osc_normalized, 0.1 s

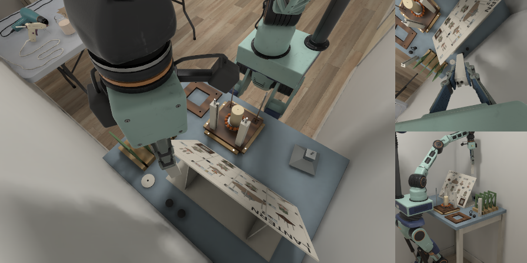R 645 70 399, 9 -3 -100, 49 87 1, 23. Base. Camera 692 203 698, -33 -33 -88, -63 78 -6

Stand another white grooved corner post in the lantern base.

[-0.114, -0.113, 0.027, -0.003, 0.005, 0.193, 0.82, 0.000, 0.000, 0.000]
